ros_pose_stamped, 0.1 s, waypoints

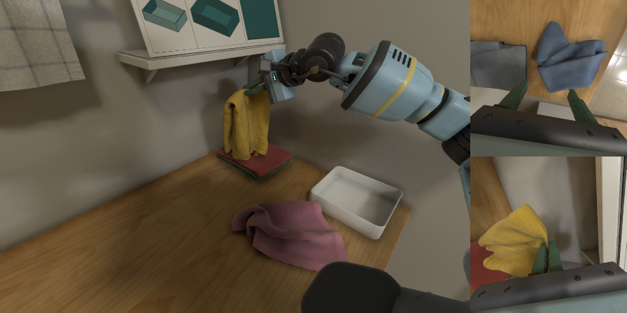R 603 -512 264, 89 1 -46, 46 -2 89, 5. L 415 450 205, 1 -1 -100, -100 0 -1, 78. Base. Head -45 32. Camera 209 -63 426, 60 -60 -53, -71 -71 0
right_pose: {position: {x: 0.6033, y: -0.5124, z: 0.2636}, orientation: {x: 0.610, y: 0.599, z: 0.373, w: 0.360}}
right_gripper: {position: 0.0048}
left_pose: {position: {x: 0.4151, y: 0.4503, z: 0.2049}, orientation: {x: 0.708, y: -0.707, z: 0.008, w: 0.001}}
left_gripper: {position: 0.0784}
base: {forward: 0.0000, left: 0.0000, turn_left: 0.000}
head: {pan: -0.787, tilt: 0.559}

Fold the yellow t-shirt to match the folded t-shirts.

right_pose: {position: {x: 0.6271, y: -0.5491, z: 0.2549}, orientation: {x: 0.568, y: 0.564, z: 0.427, w: 0.420}}
right_gripper: {position: 0.0057}
left_pose: {position: {x: 0.4162, y: 0.4497, z: 0.2043}, orientation: {x: 0.705, y: -0.709, z: 0.008, w: 0.001}}
base: {forward: 0.0000, left: -0.0003, turn_left: 0.000}
head: {pan: -0.776, tilt: 0.563}
